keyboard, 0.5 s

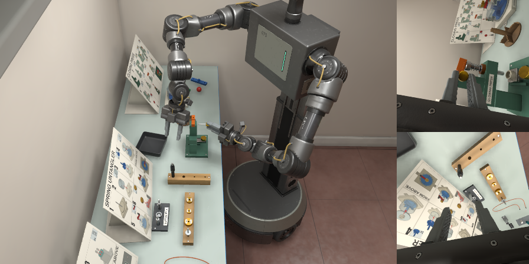R -102 1111 1094, -14 94 -31, 91 0 -41, 44. L 61 1228 1275, -81 0 58, 0 100 0, 17. Base. Camera 1404, 0 71 71, 100 -1 0

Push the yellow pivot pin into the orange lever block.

R> d23 f14 w73 q5 x3 L> x17
